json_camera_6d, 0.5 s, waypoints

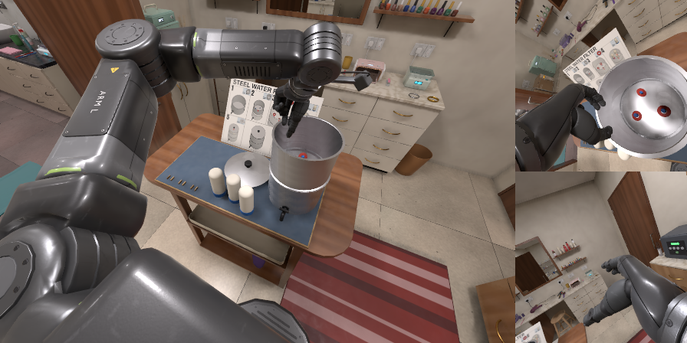R 490 92 64, -15 -52 84, 92 -38 -7, 96, tips 15 -12 123, 21 106 124, 4 106 125, -13 107 122, -28 104 102. L 85 -122 535, -18 71 68, -3 69 -73, 43, tips 15 -18 124, 24 -75 125, 7 -76 125, -10 -41 66, -22 -40 58. Base. Head 30 48. Camera 1472, 2 -66 -75
{"right": {"position": [0.490, 0.092, 0.064], "rotation": [-0.356, -0.766, -0.535, 0.922, -0.380, -0.068], "gripper": 0.096, "thumb": [0.015, -0.012, 0.123], "index": [0.021, 0.106, 0.124], "middle": [0.004, 0.106, 0.125], "ring": [-0.013, 0.107, 0.122], "little": [-0.028, 0.104, 0.102]}, "left": {"position": [0.085, -0.122, 0.535], "rotation": [0.983, 0.150, 0.108, -0.025, 0.688, -0.726], "gripper": 0.043, "thumb": [0.015, -0.018, 0.124], "index": [0.024, -0.075, 0.125], "middle": [0.007, -0.076, 0.125], "ring": [-0.010, -0.041, 0.066], "little": [-0.022, -0.040, 0.058]}, "base": [0.000, 0.000, 0.000], "head": [0.522, 0.839]}

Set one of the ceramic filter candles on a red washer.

{"right": {"position": [0.490, 0.091, 0.063], "rotation": [-0.357, -0.767, -0.534, 0.922, -0.381, -0.069], "gripper": 0.096, "thumb": [0.015, -0.012, 0.123], "index": [0.021, 0.106, 0.124], "middle": [0.004, 0.106, 0.125], "ring": [-0.013, 0.107, 0.122], "little": [-0.028, 0.104, 0.102]}, "left": {"position": [0.026, -0.123, 0.508], "rotation": [0.918, 0.362, -0.164, -0.379, 0.675, -0.633], "gripper": 0.042, "thumb": [0.015, -0.018, 0.124], "index": [0.024, -0.075, 0.125], "middle": [0.006, -0.075, 0.125], "ring": [-0.010, -0.041, 0.066], "little": [-0.021, -0.039, 0.059]}, "base": [0.000, 0.000, 0.000], "head": [0.521, 0.839]}
